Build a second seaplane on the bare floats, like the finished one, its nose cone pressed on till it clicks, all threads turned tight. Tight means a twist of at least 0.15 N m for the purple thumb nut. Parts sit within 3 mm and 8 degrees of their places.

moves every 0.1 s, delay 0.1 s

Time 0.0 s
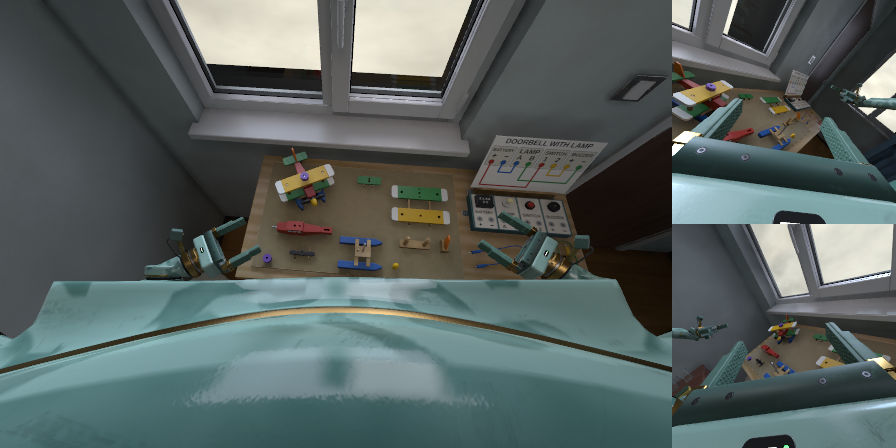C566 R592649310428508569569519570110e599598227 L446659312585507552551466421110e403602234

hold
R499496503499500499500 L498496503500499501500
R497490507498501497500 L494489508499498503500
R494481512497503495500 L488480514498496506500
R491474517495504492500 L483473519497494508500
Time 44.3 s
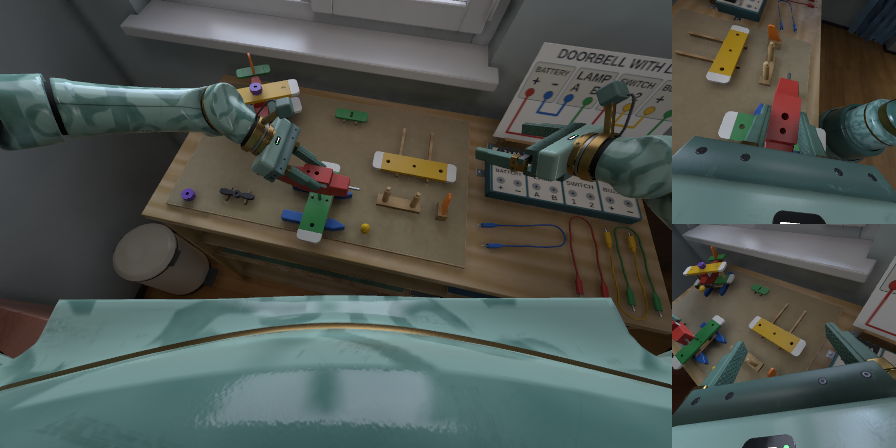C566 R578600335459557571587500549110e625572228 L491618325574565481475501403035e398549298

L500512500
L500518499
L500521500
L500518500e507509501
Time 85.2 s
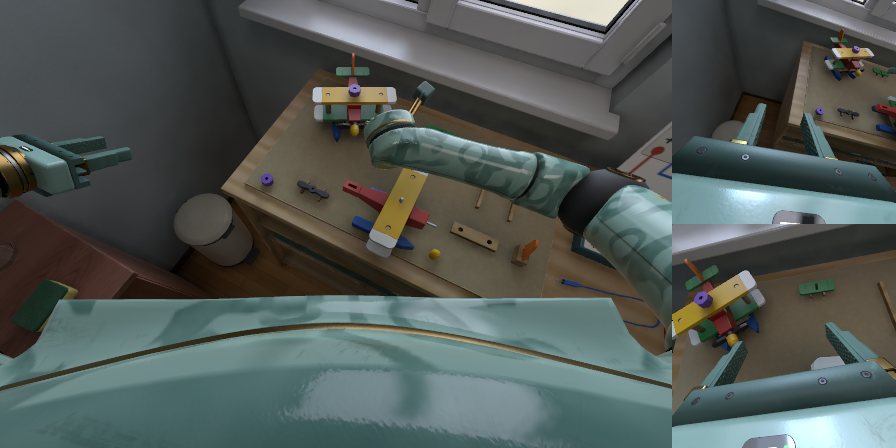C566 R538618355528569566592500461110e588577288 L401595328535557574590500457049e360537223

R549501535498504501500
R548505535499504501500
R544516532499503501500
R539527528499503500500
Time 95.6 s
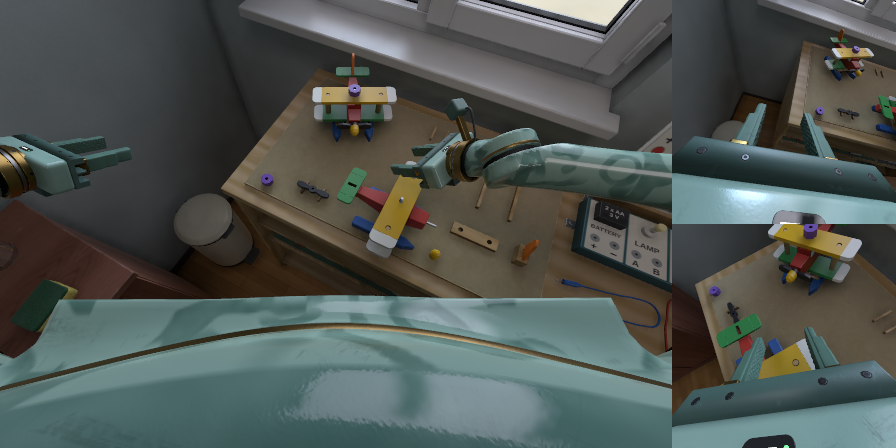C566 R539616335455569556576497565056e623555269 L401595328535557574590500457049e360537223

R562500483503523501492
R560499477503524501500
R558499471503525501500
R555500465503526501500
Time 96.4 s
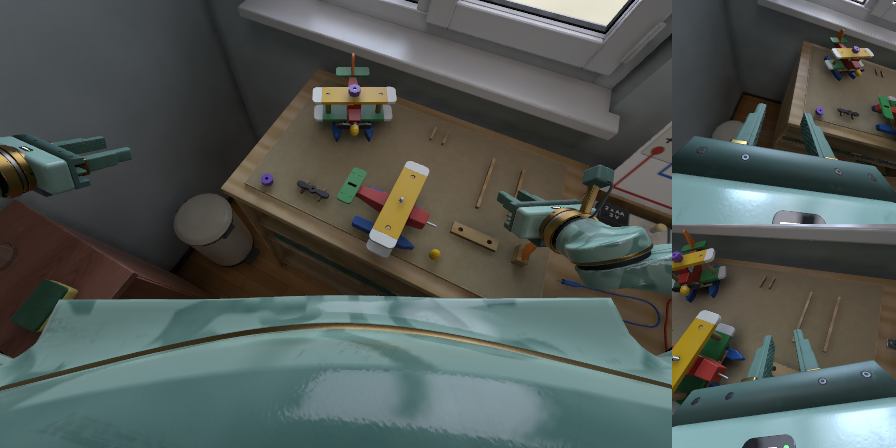C566 R589616311504562578600497498028e636540236 L401595328535557574590500457049e360537223

R531530457503525501500
R519536463502520500500
R509535470501515500500
R504529478501511500500
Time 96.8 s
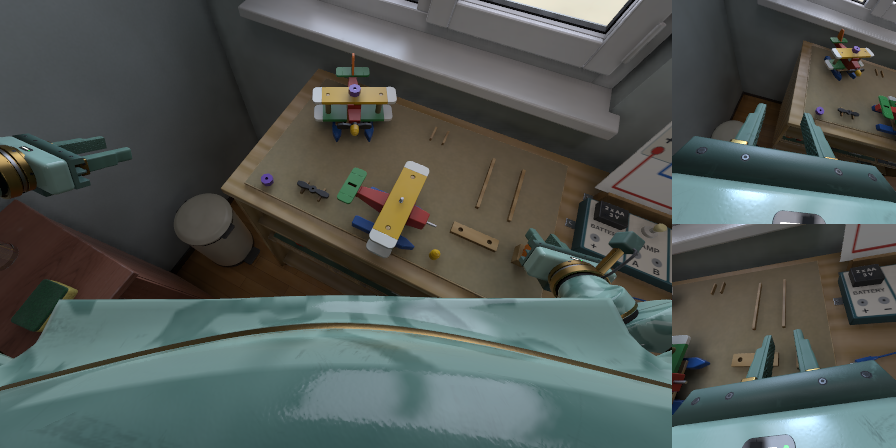C566 R601625295527559576594499467028e636545235 L401595328535557574590500457049e360537223

R501520485500507500500
R500511493500504500500
R500504498
hold
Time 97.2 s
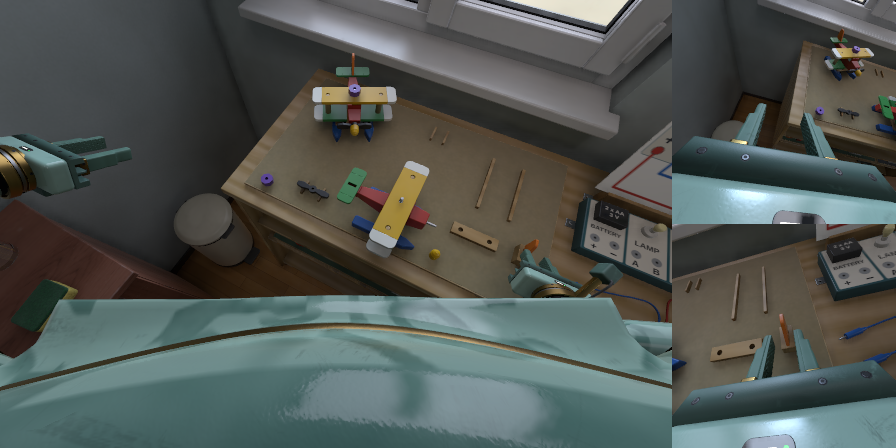C566 R603635287538558572589500454028e633554236 L401595328535557574590500457049e360537223

hold
hold
R503504505
R506508510499500500500
R508510514
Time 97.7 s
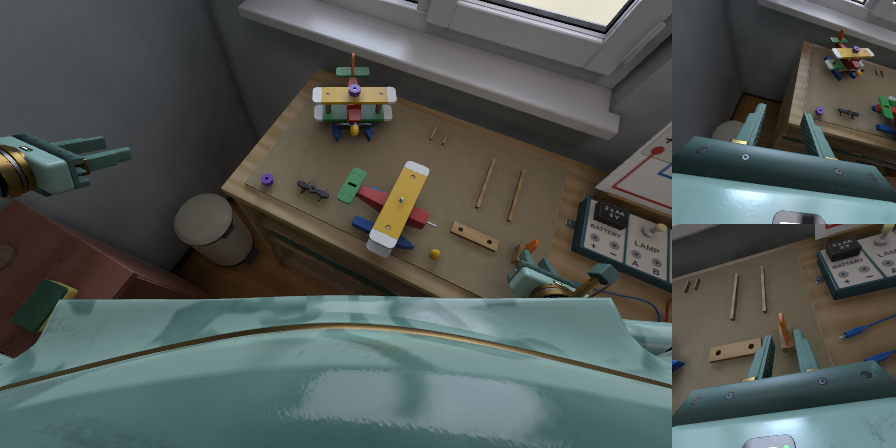C566 R603636288538558572588500453028e633555236 L401595328535557574590500457049e360537223

R508510516
R506508513
R504505509
R503503505
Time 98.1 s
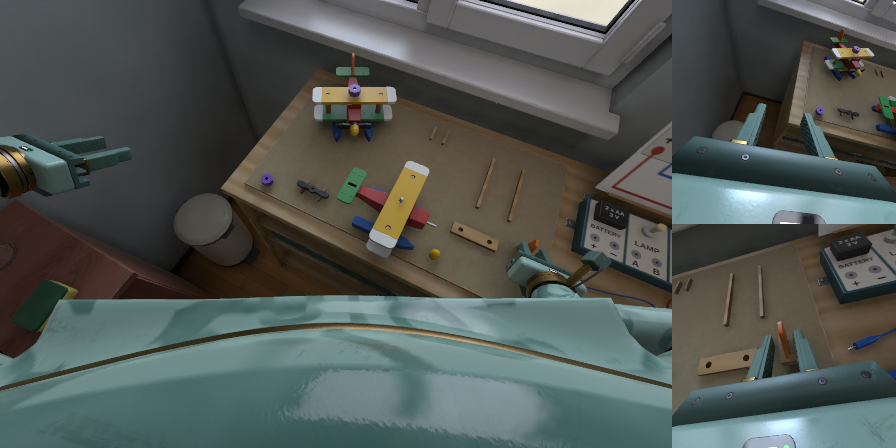C566 R606641294538558572588500453028e633556238 L401595328535557574590500457049e360537223

hold
hold
R500499499500501500472
hold
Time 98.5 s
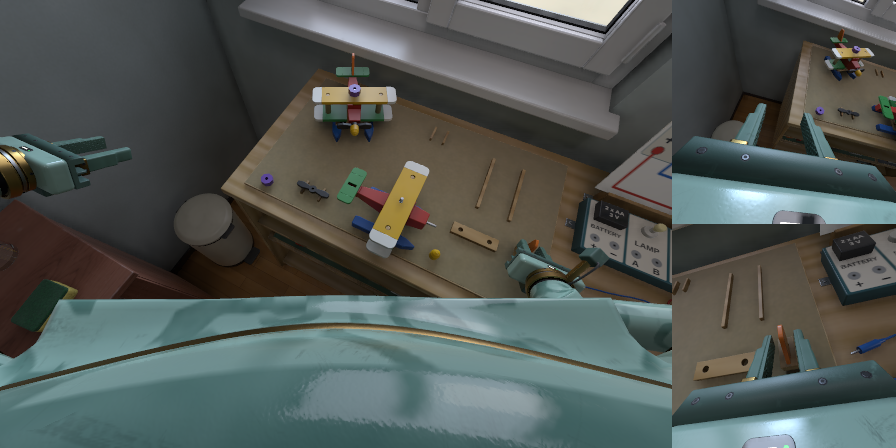C566 R607641295538558572588500453028e632556238 L401595328535557574590500457049e360537223

R499500500
hold
R500500500
hold
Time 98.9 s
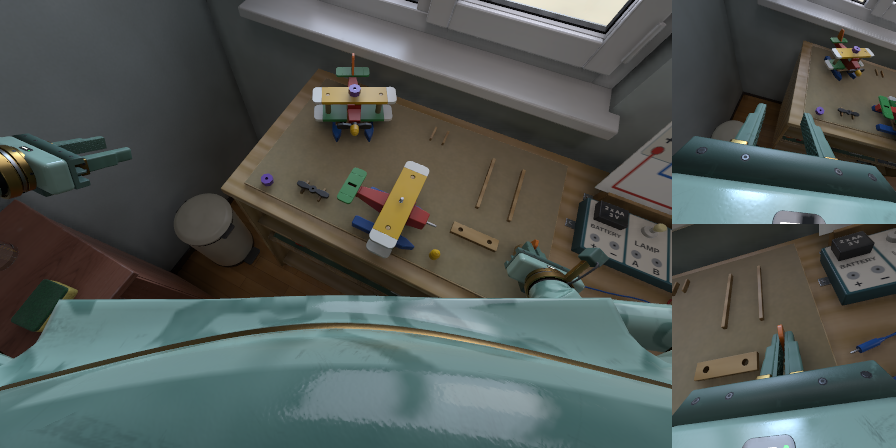C566 R607641295539558571588499452005e632557238 L401595328535557574590500457049e360537223

hold
R500491500
R500481500
R500473501500499500500
R499470503500497500500
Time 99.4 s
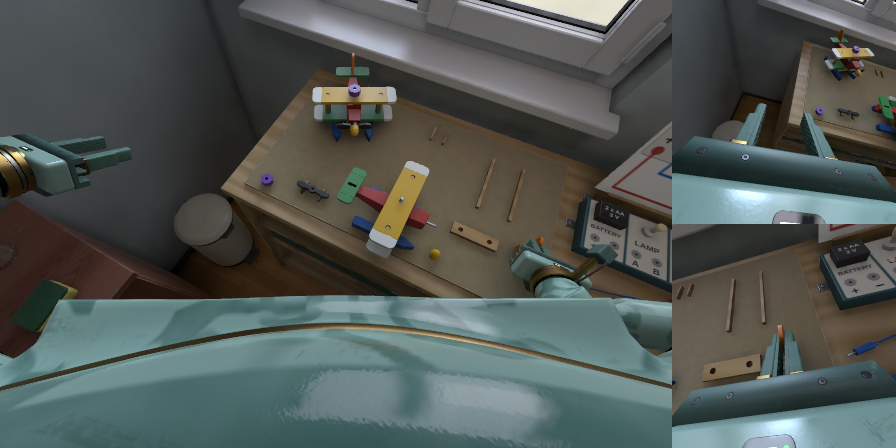C566 R607636295539558571588500453005e633554238 L401595328535557574590500457049e360537223

R497465510501491500500
R494460520501484500500
R485457529500476500500
R475459535500470500500
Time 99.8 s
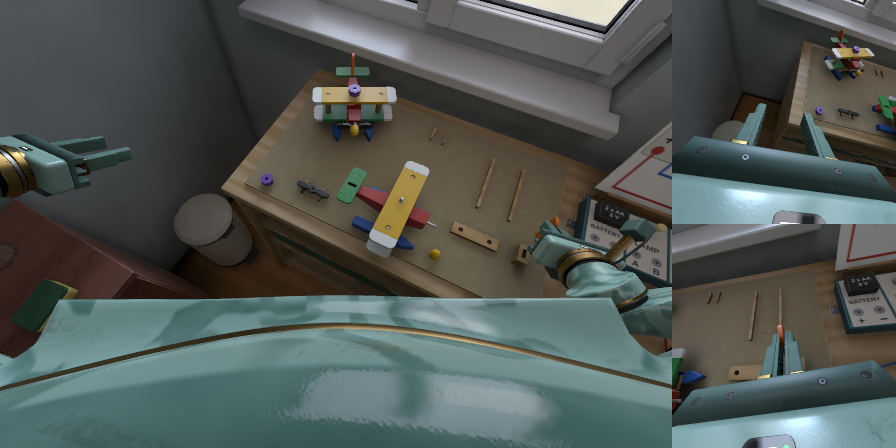C566 R605621301526558577595500468005e636541234 L401595328535557574590500457049e360537223

R460471539501467501500
R448486540501466501500
R443497539500466500500
R440500537500466500500
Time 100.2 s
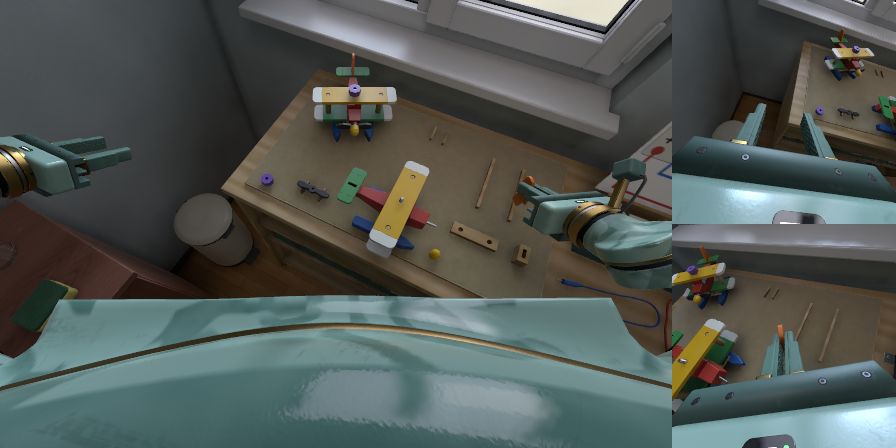C566 R587611318488558580599500515005e637534234 L401595328535557574590500457049e360537223

R436499529501468501500e493531529
R432498521501470501500
R431498512501473501500
R430500505500476500500
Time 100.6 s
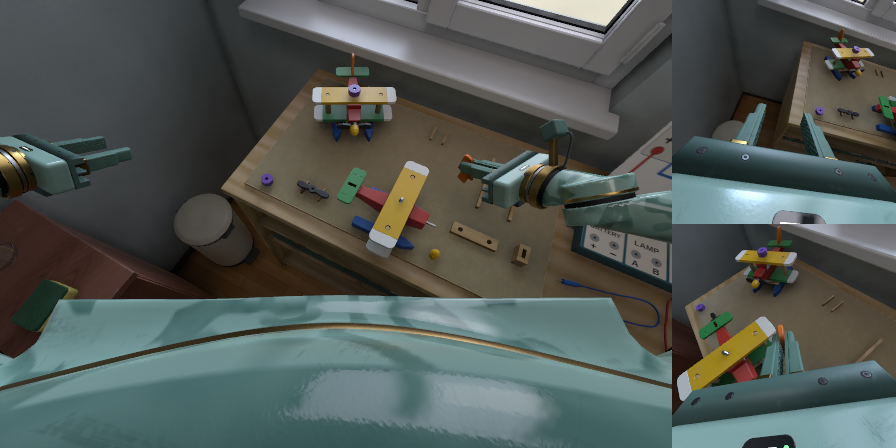C566 R560611329454557568583500556005e634546245 L401595328535557574590500457049e360537223

R431500500500478500500
R433501497500479500500
R442505498500481500500
R454510501500484500500
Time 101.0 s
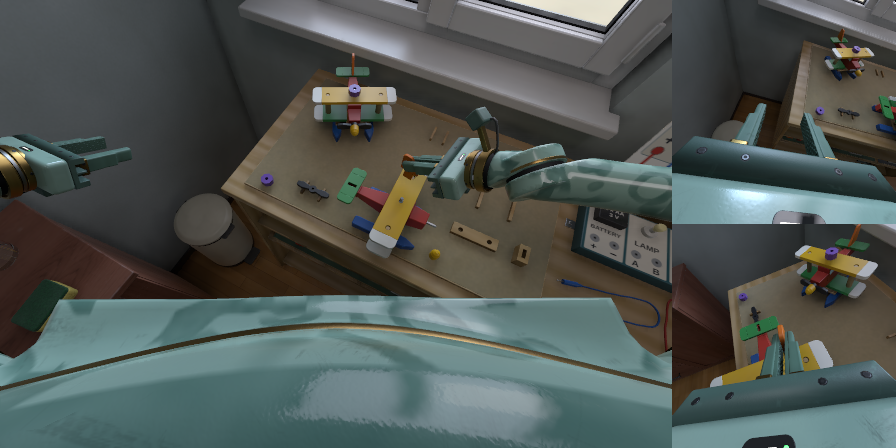C566 R532611330435557550561500580005e626553264 L401595328535557574590500457049e360537223

R469513503500488500500
R482513503500492500500
R492508502
R497503500
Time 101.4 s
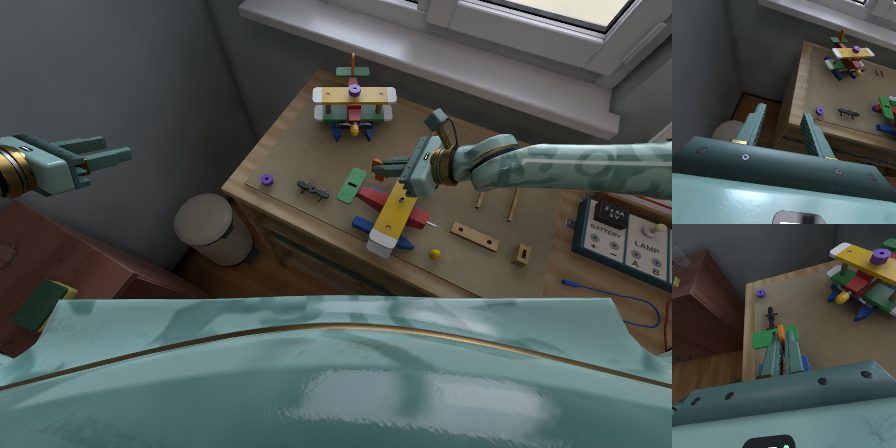C566 R520616331428557539547500588005e617553278 L401595328535557574590500457049e360537223

hold
hold
hold
R493500500
R485501500
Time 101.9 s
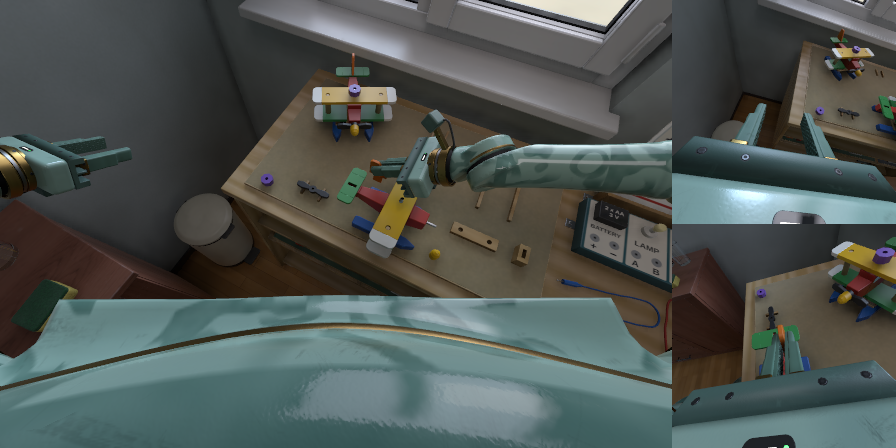C566 R519617331428557539547500588005e617553279 L401595328535557574590500457049e360537223

R477502500
R473502500500500499500
R476502500
R483503500
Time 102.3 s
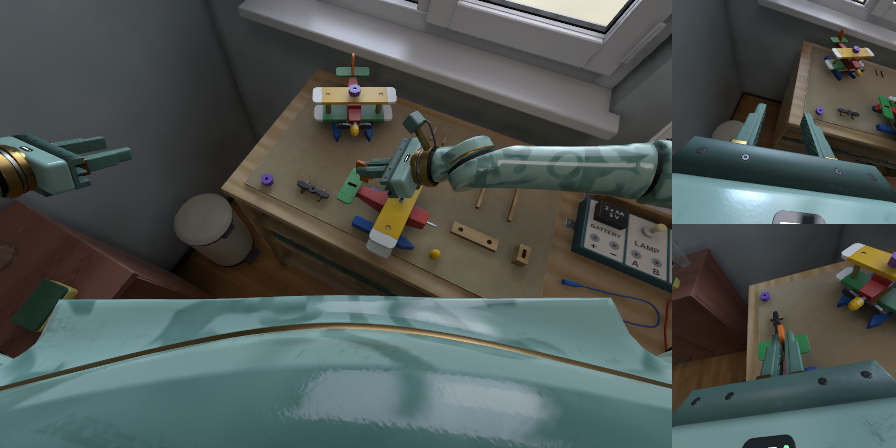C566 R511618331428557539547500588005e611558282 L401595328535557574590500457049e360537223

R491505500
R496507499
hold
R500501500
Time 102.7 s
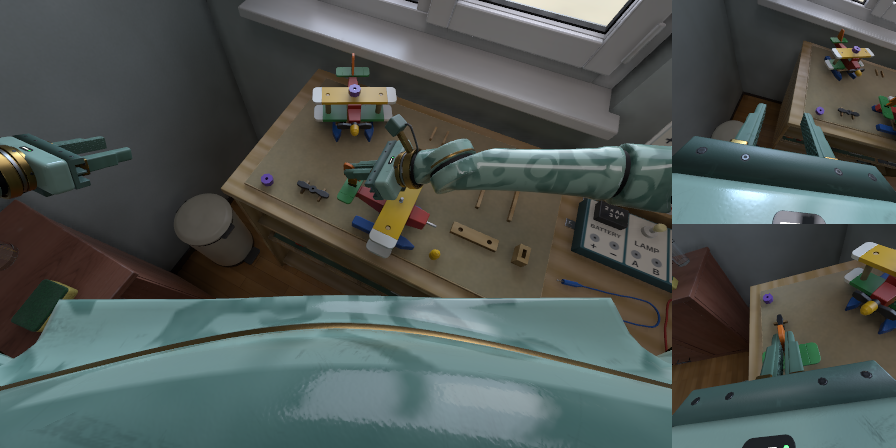C566 R506620331428558539547500588005e608562284 L401595328535557574590500457049e360537223

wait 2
R500500499
hold
R500501500
R500502500
hold
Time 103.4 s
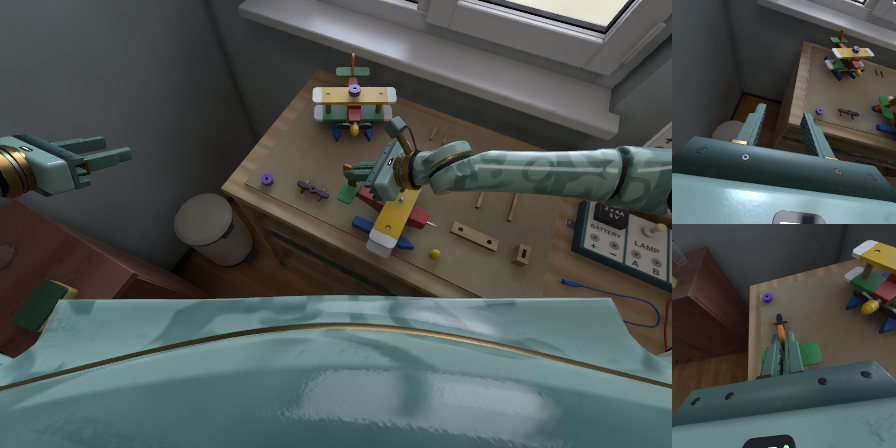C566 R505621331428558539547500588005e607563284 L401595328535557574590500457049e360537223

R500501499
hold
hold
R501500500
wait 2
R500500500
